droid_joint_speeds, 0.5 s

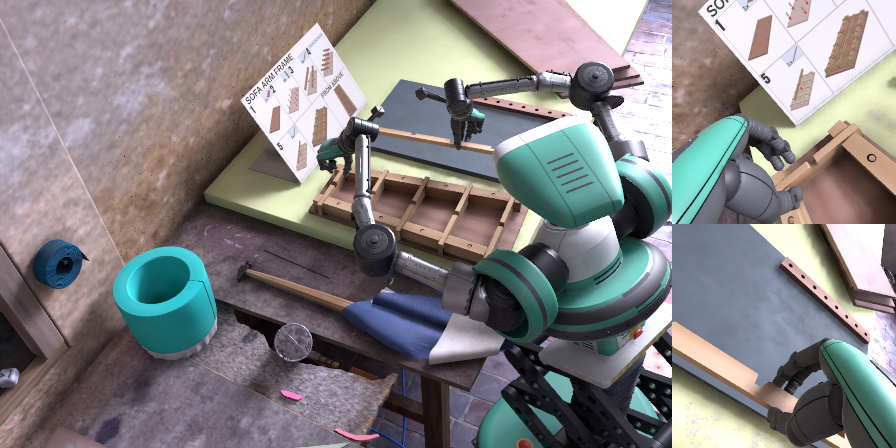R joints 142 33 -107 90 91 -104 119, 608 -165 144, -8 16 -98, 36 -92 -18, 19, tips 15 30 124, 24 65 126, 6 64 125, -10 43 56, -22 42 51. L joints 121 28 -80 70 60 -83 58, 755 152 164, 4 -2 -100, -96 -28 -3, 25, tips 15 -27 125, 24 -66 125, 6 -67 125, -10 -40 66, -21 -39 60. Torso joints 63. Base. Camera -460 970 1445, 59 -38 -71, -63 -76 -12

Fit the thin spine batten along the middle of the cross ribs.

[-0.13, 0.22, 0.30, -0.03, 0.66, 0.16, -0.10, 0.95, 0.000, 0.000, 0.000, 0.000, 0.000, 0.000, 0.000, 0.000, 0.000, 0.000, 0.000, 0.000, 0.000, 0.000, 0.000, -0.04, 0.35, 0.23, 0.72, 0.31, 0.21, -0.44, 0.74, 0.000, 0.000, 0.000, 0.000, 0.000, 0.000, 0.000, 0.000, 0.000, 0.000, 0.000, 0.000, 0.000, 0.000, 0.000, 0.000, 0.000, 0.000, 0.000]
